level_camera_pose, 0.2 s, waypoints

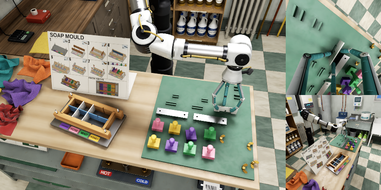R 312 869 645, -6 97 -22, -23 -23 -95, 43, tips 0 -16 200, 31 18 200, -28 17 200. Base. Camera 914, -5 76 64, 100 6 0
R578717411494597478477477405043t500500500i500500500m500500500 B500500500

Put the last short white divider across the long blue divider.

R578717411494597478477477405023t500512497i491495500m507495500
